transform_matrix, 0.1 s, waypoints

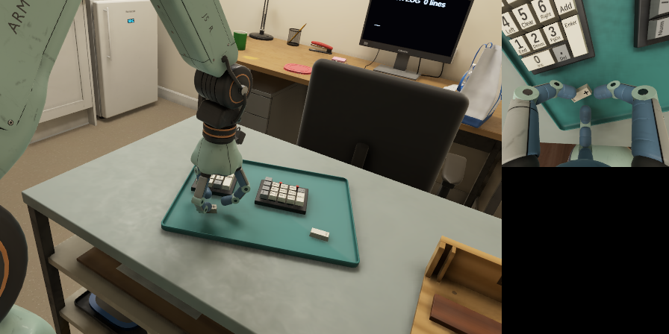R -16 -464 22, 0 0 -100, -89 46 0, 30, tips 0 -23 132, 19 11 132, -20 12 133. Base. Camera -318 62 468, 35 -79 -50, -88 -46 12
matrix: -0.461 -0.887 -0.002 -0.016 -0.887 0.461 0.002 -0.464 -0.001 0.003 -1.000 0.022; gripper: 0.030; thumb: 0.000 -0.023 0.132; index: 0.019 0.011 0.132; middle: -0.020 0.012 0.133
base: 0.000 0.000 0.000

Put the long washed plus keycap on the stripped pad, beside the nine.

matrix: -0.453 -0.891 -0.002 -0.015 -0.891 0.453 0.002 -0.464 -0.001 0.002 -1.000 0.011; gripper: 0.029; thumb: 0.000 -0.024 0.133; index: 0.020 0.011 0.132; middle: -0.020 0.013 0.133
base: 0.000 0.000 0.001
